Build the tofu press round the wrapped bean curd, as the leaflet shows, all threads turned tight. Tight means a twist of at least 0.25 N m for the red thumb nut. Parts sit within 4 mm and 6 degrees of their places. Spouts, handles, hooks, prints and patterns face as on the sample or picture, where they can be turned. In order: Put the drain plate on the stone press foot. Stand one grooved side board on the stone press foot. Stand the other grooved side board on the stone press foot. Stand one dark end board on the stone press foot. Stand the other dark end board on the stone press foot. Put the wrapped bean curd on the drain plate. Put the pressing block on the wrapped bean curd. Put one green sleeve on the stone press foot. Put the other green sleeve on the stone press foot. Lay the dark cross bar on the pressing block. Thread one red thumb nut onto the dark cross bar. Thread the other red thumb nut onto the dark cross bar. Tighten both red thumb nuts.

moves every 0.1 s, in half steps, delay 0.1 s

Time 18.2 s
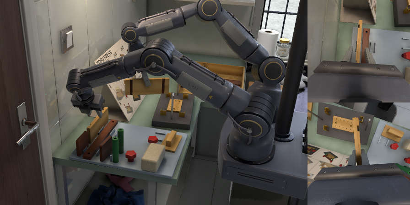C527 R501655600532595506518500402014e557577605 L450674565515583554596500474036e509593510

R531504535500460500500
R531504532500462500500
R530504534500462500500
R530504534500460500500
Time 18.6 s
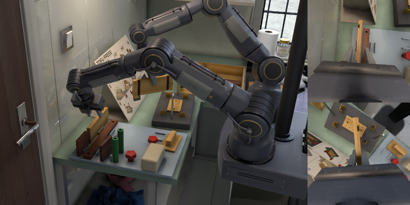C527 R507657607529594514545500411014e562573608 L450674565515583554596500474036e509593510

R530504534500460500500
R528506532500462500500
R528508532500462500500
R526510531500462500500
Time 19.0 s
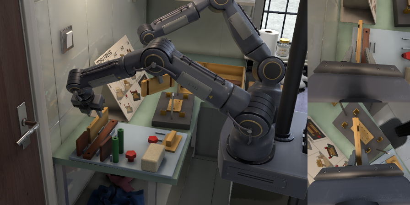C527 R513658614524595522569499427014e568569612 L450674565515583554596500474036e509593510

R528512530500462500500
R526516531500462500500
R525518530502462501500e524494524
R523522526500462500500
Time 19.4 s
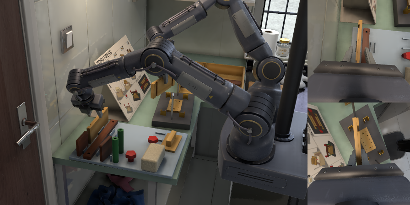C527 R518662621517595528586499449014e574566616 L450674565515583554596500474036e509593510

R518526522500462500500
R513530516500462500500
R510532510500464500500
R506530505500476500500
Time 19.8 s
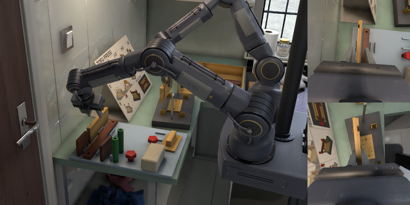C527 R521668625509595531597499475014e578565620 L450674565515583554596500474036e509593510

R503524502500488500500
R500516500
R501508498
R501504498
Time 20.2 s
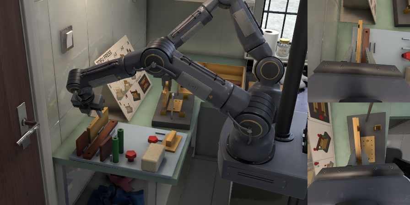C527 R522673626506595532599499484014e577566621 L450674566514583554596500474036e509593510

hold
hold
R503498500
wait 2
L504498498
R502498497 L504496498
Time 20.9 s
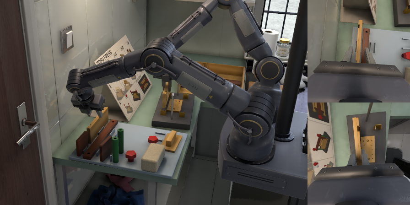C527 R522673626506595532599499483014e576567621 L450674565515583554596500474036e509593510

hold
hold
hold
R502506501
R500512500
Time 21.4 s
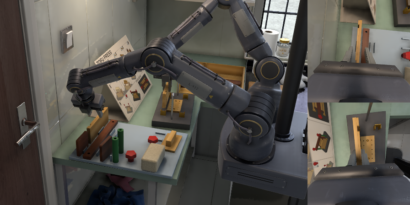C527 R522673625506595532599499483014e576567621 L450674565515583554596500474036e509593510

R500518500
R501520498
R503522500
R503522500
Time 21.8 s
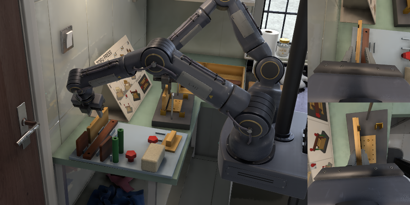C527 R521677625506595532599499483014e574568621 L450674565514583554596500474036e509593510

R503518500
R501514498
R501508498
hold
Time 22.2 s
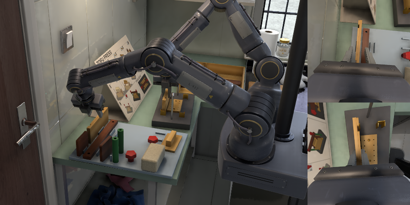C527 R522681625506595532599499484014e572570621 L450674565514583554596500474036e509593510

hold
R503500500500500500515
hold
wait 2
R502500501
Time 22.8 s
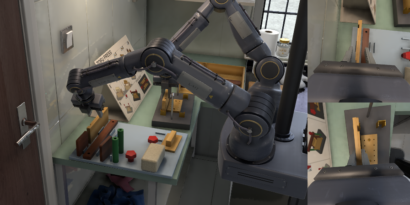C527 R522681625506595532599499483022e571570621 L450674565514583554596500474036e509593510

hold
hold
hold
hold
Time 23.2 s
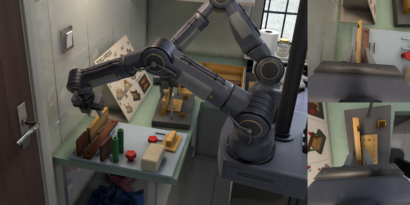C527 R522681625506595532599499483029e571570621 L450674565514583554596500474036e509593510

L503506502
L505514509
L506526518
L507534523
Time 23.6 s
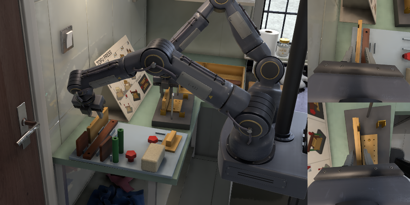C527 R522681625506595532599499483029e571570621 L450676567514583554596500474036e509593510

L506538525
L506538525
L506528518
L507520513500500500474
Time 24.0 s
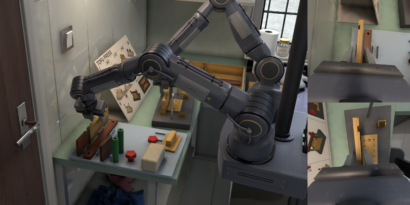C527 R522681625506595532599499483029e571570621 L451684572515583554596500474036e507598513

L505508507
L503504502
L502500501
hold
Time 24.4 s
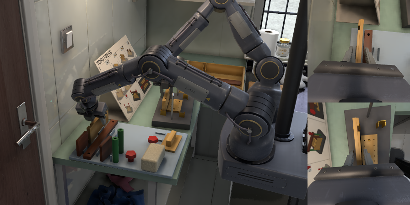C527 R522681625506595532599499483029e571570621 L452686573515583554596500474036e507600515

hold
hold
hold
hold
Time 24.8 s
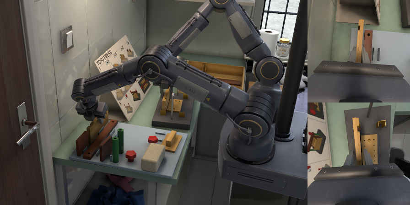C527 R522681625506595532599499483029e571570621 L452686573515583554596500474014e507600515

R501486498 L501486498
R501472498 L501470498
R503448500501504506500 L503442500
R508430503501508508500 L507418501
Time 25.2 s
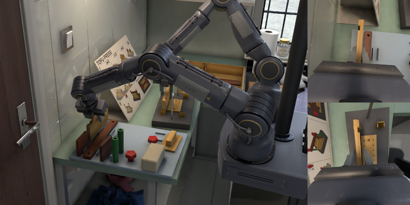C527 R521676625505595532598500482029e575567621 L451681573515583554596500474014e508597514

R527418511502514514500 L515398504500498500500
R548418520501518521500 L524392509
R569424532501522524500 L542392518500498500500
R583434540499524524500 L561404523500498500500
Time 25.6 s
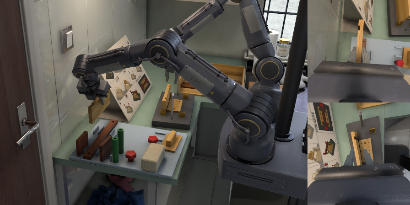C527 R528661628498594533595512473029e588560620 L455662575514583554597500475014e513587513

R590442544499524524500 L583426525500498500500
R595446542499524524500 L599446523500498500500
R595450542499524524500 L610468519
R593450543496524525500 L616480515500498500500
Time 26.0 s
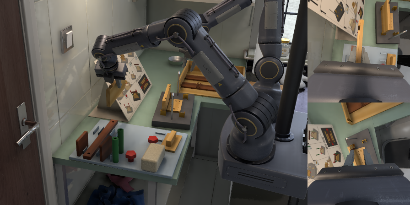C527 R547649637486593533586528457029e617552618 L473648580513583554597500476014e526571511

R593450543496522525500 L617486511
R595450542496522525500 L617488511500498500500
R596448543493524525500 L617488514
R596448543493524525500 L618488519501498498500
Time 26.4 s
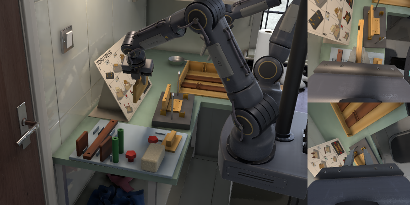C527 R566639646475591533571541442029e646553606 L497645582512583554598501478014e540559506

R595448545493522525500 L616488528
R590452541493520522500 L609488536498498499500
R581456536492518519500 L601486550
R570464530494516518500 L594488565500498500500
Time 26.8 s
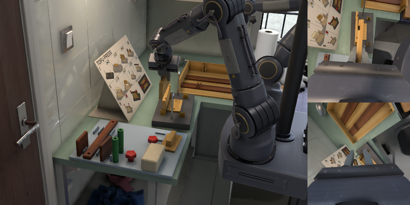C527 R586629655464587533553548430029e668562592 L520643589511583554598500480014e551553503

R548474520496512512500 L583498579
R528484512497508508500 L569510590501498498500
R513492506 L551528594
R504496501 L538550591502498501500
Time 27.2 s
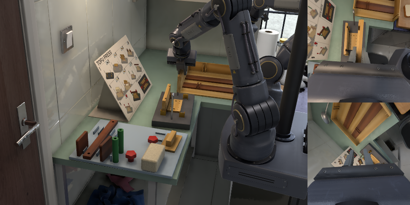C527 R595624659459585533543550425029e676568587 L537644606511583554598499481014e558552512

L525574581502496501500
L516588564
L506592538
L501586518
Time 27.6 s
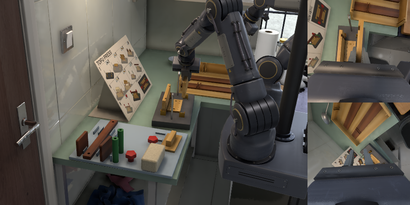C527 R595624659459585533543550425029e676568586 L542660622510583554598500483014e557560531

L499564504500498500500
L498542499500498500500
L500520497
L500512497
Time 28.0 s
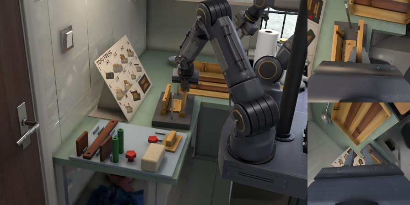C527 R595624659459585533543550425029e676568586 L542672623509583554599500483014e551567538

hold
hold
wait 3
R498498496 L499498494
hold
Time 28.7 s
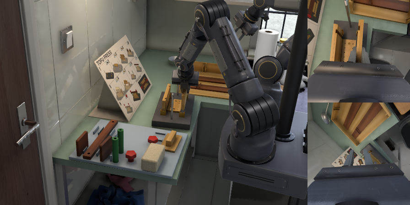C527 R595624659459585533543550425029e676568586 L542673623509583555599500483014e550568539

hold
hold
L500504500
L498512499
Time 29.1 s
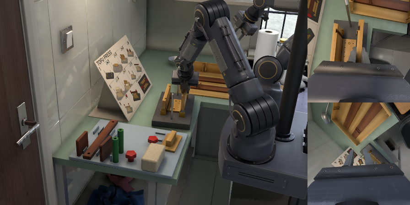C527 R595624659459585533543550425029e676568586 L542673623509583555599500483014e549568539

L498518499
L500520497
L501520498
L502522497
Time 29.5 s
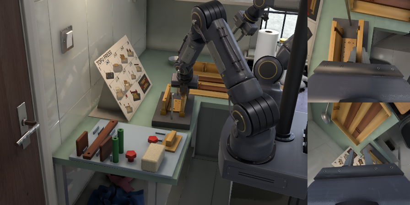C527 R595624659459585533543550425029e676568586 L542678623509583555599500484014e547570540

L500520497
L500516497
hold
hold
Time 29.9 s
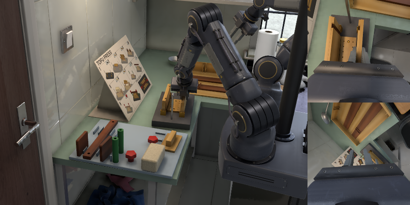C527 R595624659459585533543550425029e676568586 L542681623509583555599500483014e545572541

hold
L501500498500500500515
hold
hold
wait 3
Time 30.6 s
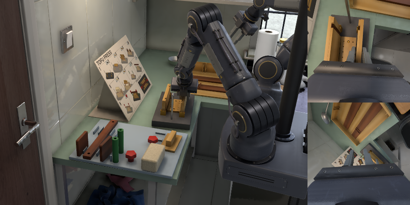C527 R595624659459585533543550425029e676568586 L542681623509583555599500484028e545573541

hold
hold
L500498497
hold
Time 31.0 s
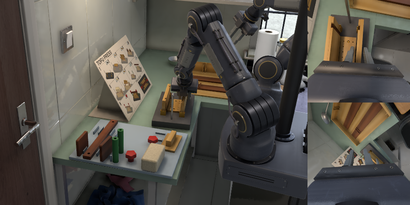C527 R595624659459585533543550425029e676568586 L542681623509583555599500484029e545573541

hold
L501486498
L501472498
L501446496499500502500
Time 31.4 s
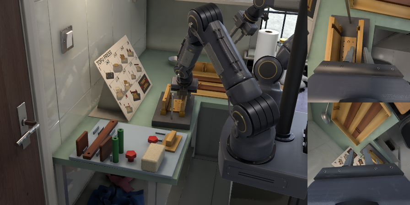C527 R595624659459585533543550425029e676568586 L541680623509583555599500483029e545572541

L496426492493502502497
L486414479488504506500
L473416460484504508500
L453428440481502508500
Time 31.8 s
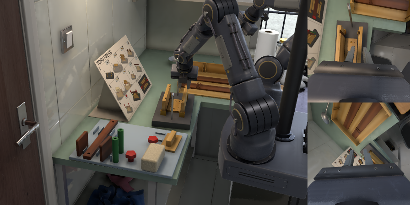C527 R595624659459585533543550425029e676568586 L540665620508586550598502482026e556564537

L437440422478504508500
L428460410477504507500
L427472409478504508500
L424482406478504508500
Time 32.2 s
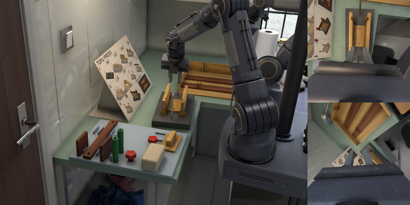C527 R595624659459585533543550425029e676568586 L526654604504593536598504479026e561558529

L426488406478506505500
L422494402478506505500
L422496402477506507500
L425498405478504508500
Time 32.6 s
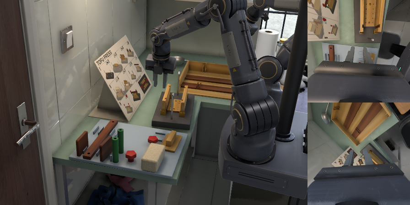C527 R595624659459585533543550425029e676568586 L510652585500598521597505474026e558556524

L425502405479504507500
L423506404478504505500
L423508404478506505500
L423512404478506505500
